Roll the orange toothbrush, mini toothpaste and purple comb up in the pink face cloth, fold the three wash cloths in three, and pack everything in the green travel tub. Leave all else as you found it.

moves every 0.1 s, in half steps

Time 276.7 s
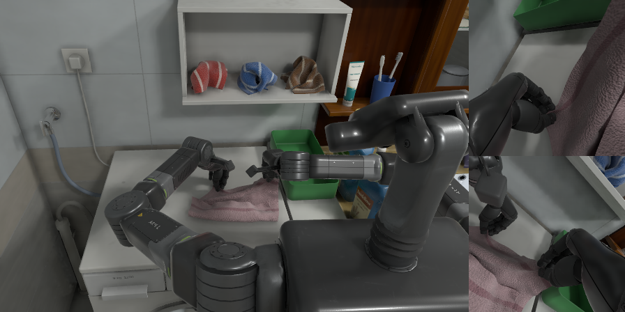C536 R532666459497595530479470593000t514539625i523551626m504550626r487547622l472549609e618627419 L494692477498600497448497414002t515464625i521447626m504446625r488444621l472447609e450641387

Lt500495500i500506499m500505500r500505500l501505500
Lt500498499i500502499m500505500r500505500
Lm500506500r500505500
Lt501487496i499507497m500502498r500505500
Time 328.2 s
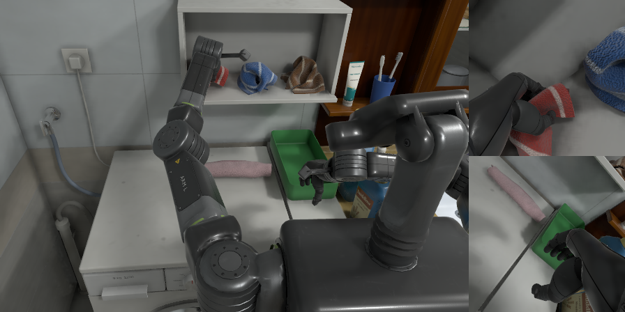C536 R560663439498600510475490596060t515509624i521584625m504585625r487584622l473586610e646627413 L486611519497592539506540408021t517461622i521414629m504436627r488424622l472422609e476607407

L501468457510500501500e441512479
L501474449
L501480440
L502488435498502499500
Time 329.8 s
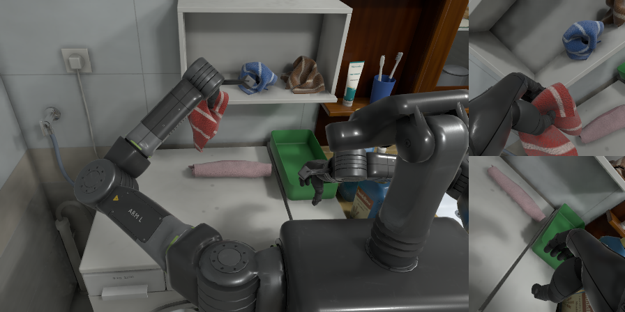C536 R559663439498600510475490596060t515509624i521584625m504585625r487584622l473586610e646627412 L488612470497593536506536407021t517460622i521414629m504436627r488424622l472422609e441617384

L504550462492500498500
L504554462492500500500
L503552464492500500500
L502554468492500500500
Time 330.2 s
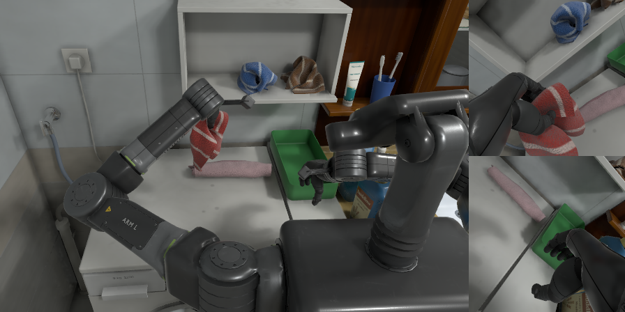C536 R559663439498600510475490596060t515509624i521584625m504585625r487584622l473586610e646627412 L488624462498595531506531405021t517461622i521414629m504436627r488424622l472422609e437622378

L504556470494500500500
L505558474494500500500
L504560478494500500500
L503558482494500498500e487514478
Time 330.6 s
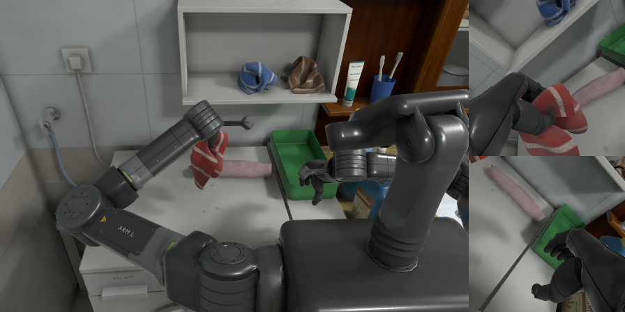C536 R559663439498600510475490596060t515509624i521584625m504585625r487584622l473586610e646627412 L488637457498596527506527404021t517461622i521414629m504436627r488424622l472422609e435626374

L502552484496500499500
L502542486496500499500
L503534488
L502522492498500499500
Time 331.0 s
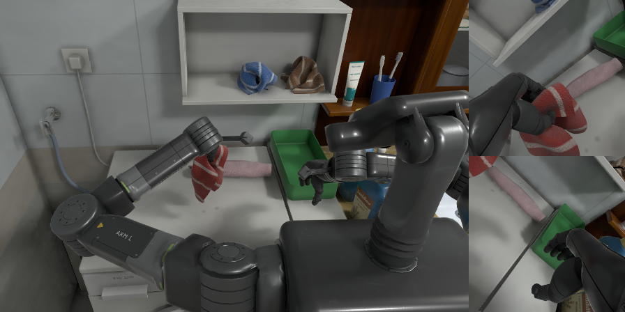C536 R559663439498599510475490596060t515509624i521584625m504585625r487584622l473586610e646627413 L488647455499597525506525403021t517461622i521414629m504436627r488424622l472422609e433629370

L503512495
L503504497
hold
hold
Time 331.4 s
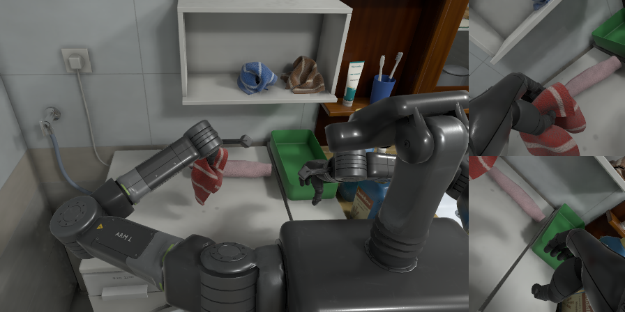C536 R559663439498600510475490596060t515509624i521584625m504585625r487584622l473586610e646627413 L488648454499597525506525403021t517461622i521414629m504436627r488424622l472422609e432630369

hold
hold
L502496499
L504496501
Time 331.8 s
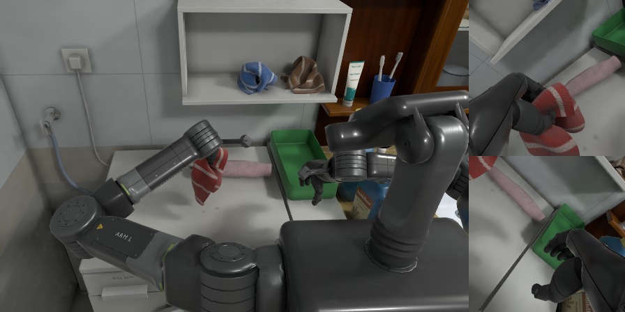C536 R559663439498600510475490596060t515509624i521584625m504585625r487584622l473586610e646627413 L488648455499597525506525403021t517461622i521414629m504436627r488424622l472422609e432630369

hold
L502496499
hold
hold
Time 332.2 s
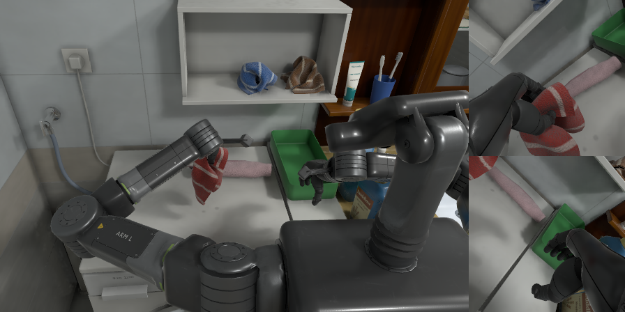C536 R559663439498600510475490596060t515509624i521584625m504585625r487584622l473586610e646627413 L489648455499597525506525403021t517461622i521414629m504436627r488424622l472422609e433630369

hold
hold
hold
hold
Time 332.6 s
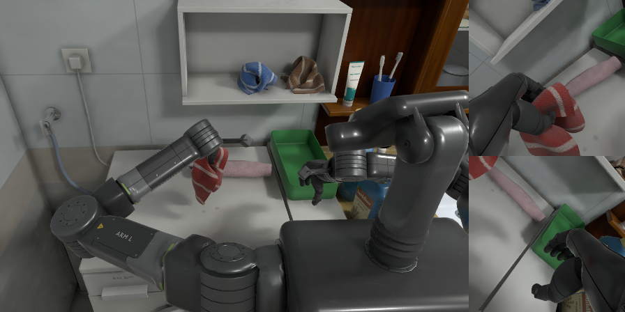C536 R559663439498600510475490596060t515509624i521584625m504585625r487584622l473586610e646627413 L489648455499597525506525403021t517461622i521414629m504436627r488424622l472422609e433630369

hold
hold
L499498498
L495500497
L487502495498500501500
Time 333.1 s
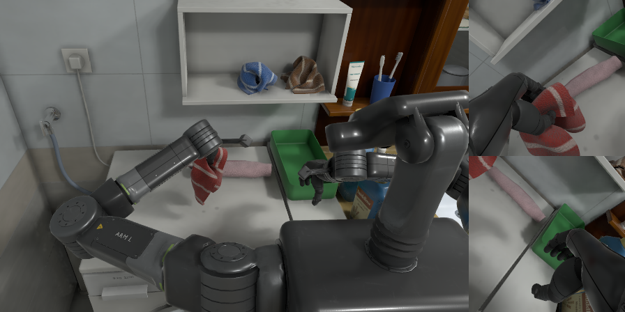C536 R559663439498600510475490596060t515509624i521584625m504585625r487584622l473586610e646627413 L488648455499597525506525403021t517461622i521414629m504436627r488424622l472422609e432630369

L479504493
L468506490498500499500
L459508489498500499500
L455508488496500499500
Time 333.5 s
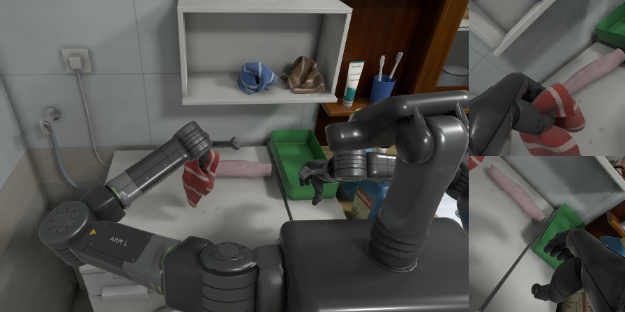C536 R559663439498600510475490596060t515509624i521584625m504585625r487584622l473586610e646627413 L481650453499597523505523403021t517461622i521414629m504436627r488424622l472422609e429629363

L454510488
L454512488496498499500
L458514487
L470516488498500501500
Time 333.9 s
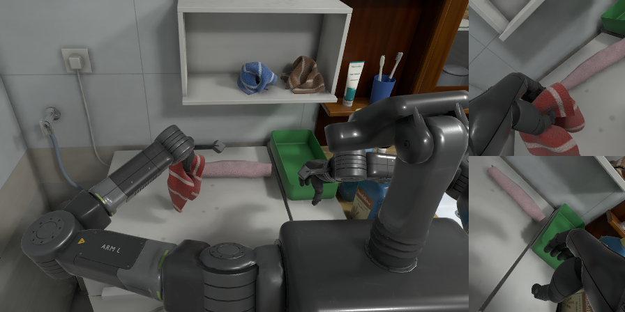C536 R559663439498600510475490596060t515509624i521584625m504585625r487584622l473586610e646627413 L471653451499598521506521402021t517461622i521413629m504436627r488424622l472422609e426627355

L484520490
L506528491
L523534490
L535534491
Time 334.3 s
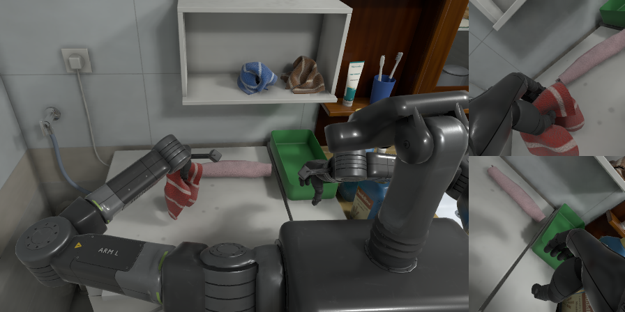C536 R559663439498600510475490596060t515509624i521584625m504585625r487584622l473586610e646627413 L471659449499598520506520402021t517461622i521413629m504436627r488424622l472422609e425628353

L539534492
L541532492498500499500
L544532491e511514521
L546528491496500499500
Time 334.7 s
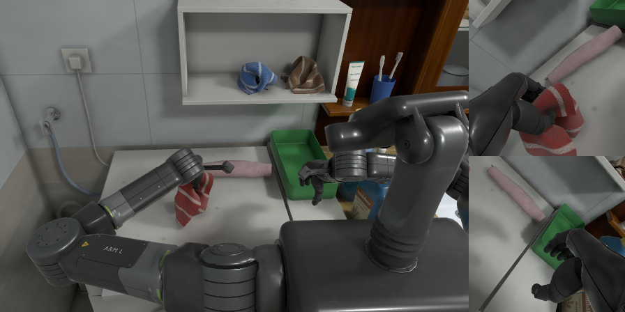C536 R559663439498600510475490596060t515509624i521584625m504585625r487584622l473586610e646627413 L479667447499598519506519402021t517461622i521413629m504436627r488424622l472422609e427632356

L548526492
L547526494496500501500
L547526494
L548524492496500499500
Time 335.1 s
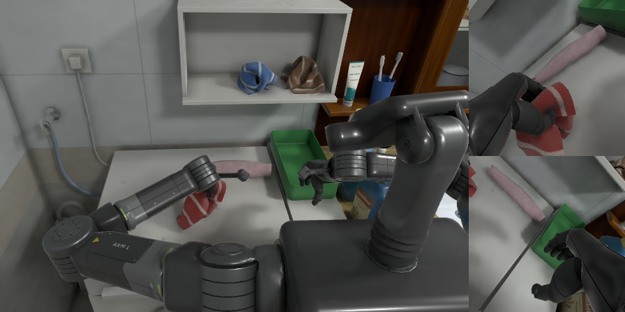C536 R559663439498600510475490596060t515509624i521584625m504585625r487584622l473586610e646627413 L489673446499599517506517402021t517461622i521413629m504436627r488424622l472422609e431636362

L548524492496500499500
L550522492
L550522492496500501500
L550520492
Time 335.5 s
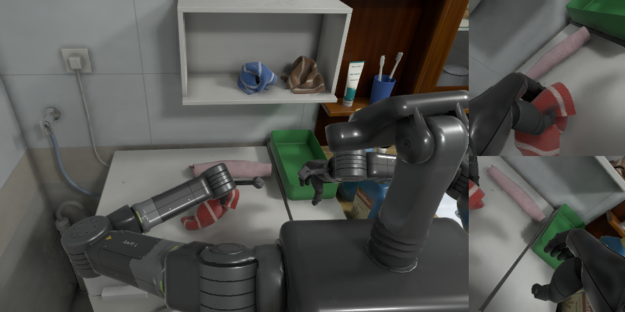C536 R559663439498600510475490596060t515509624i521584625m504585625r487584622l473586610e646627413 L499678445499599514506514401021t517461622i521413629m504436627r488424622l472422609e436642368

L549518494496500501500
L549518494496500499500
L545516493496500499500e528514528
L536512495
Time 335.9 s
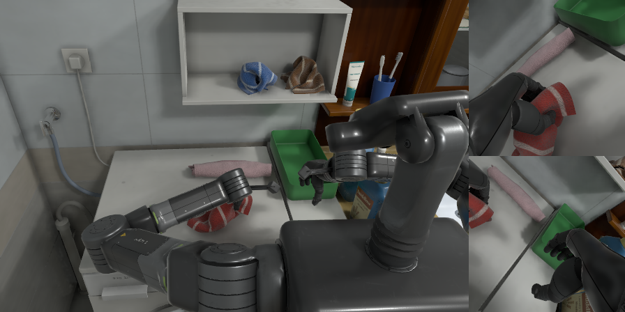C536 R559663439498600510475490596060t515509624i521584625m504585625r487584622l473586610e646627413 L507682444499599512506512401021t517461622i521413629m504436626r488424622l472422609e442647375

L528506497498500499500
L520506495
L513502497
L507500498
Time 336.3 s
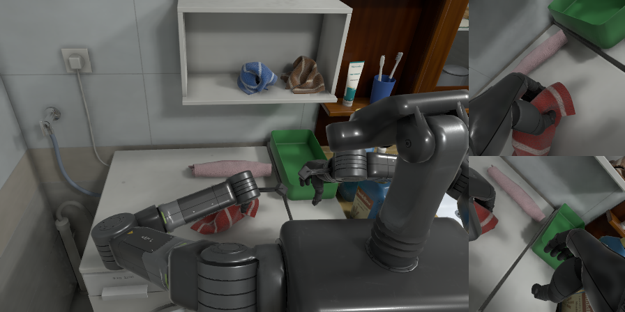C536 R559663439498600510475490596060t515509624i521584625m504585625r487584622l473586610e646627413 L513684444500599510506510401021t517461622i521413629m504436626r488424622l472422609e445648377

hold
L501498498
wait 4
L500498500
hold
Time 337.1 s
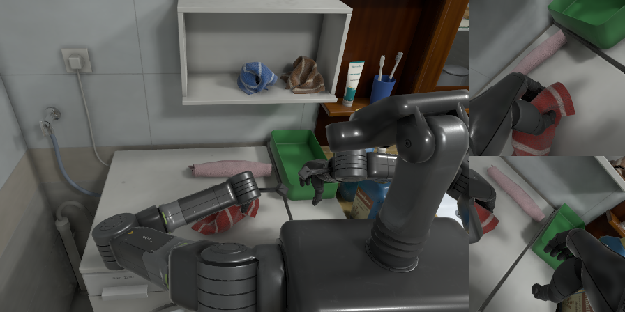C536 R560663439498600510475490596060t515509624i521584625m504585625r487584622l473586610e646627413 L513684444500599510506510401021t517461622i521412629m504436626r488424622l472422609e445648377

L501498498
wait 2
Lt500492497m501507497r500499500l500499500
Lt498510502i500497499m500493500r500493500l500493500
Lt498530503i500493497m500482500r500486500l500486499
Lt497536502i500495497m500477500r500485500l500486498
